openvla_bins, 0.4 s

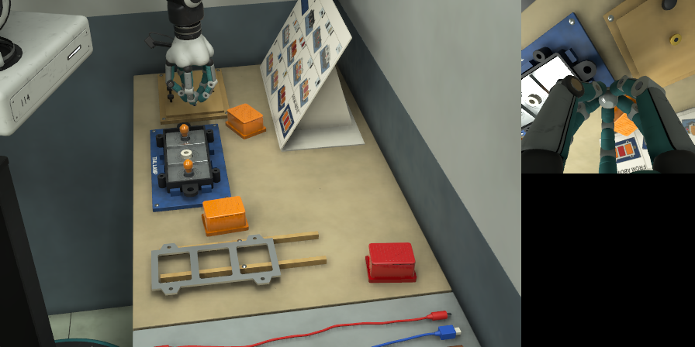R -153 -180 1697, 3 82 57, 97 -17 19, 20, tips 0 -17 146, 17 -6 146, 11 15 146, -11 14 146, -16 -6 146. Base. Camera 901, -3 -82 -57

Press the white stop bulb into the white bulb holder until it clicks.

123 169 64 129 148 141 8 128 128 127 127 128 128 128 127 128 129 127 127 128 129 127 128 128 128
